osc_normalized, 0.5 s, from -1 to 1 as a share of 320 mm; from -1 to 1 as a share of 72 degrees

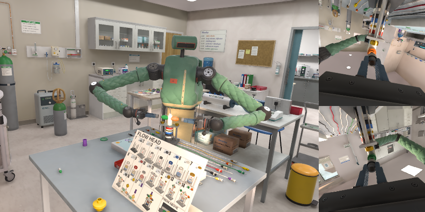R 569 -97 180, 9 100 0, -100 9 0, 19. L 589 134 180, -8 -100 0, 100 -8 0, 19. Base. Camera 2131 294 642, -95 -22 -23, -24 97 5

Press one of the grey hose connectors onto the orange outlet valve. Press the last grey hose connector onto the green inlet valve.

[0.006, 0.073, -0.002, 0.000, 0.000, 0.000, 0.79, -0.005, -0.069, 0.000, 0.000, 0.000, 0.000, 0.81, 0.000, 0.000, 0.000]
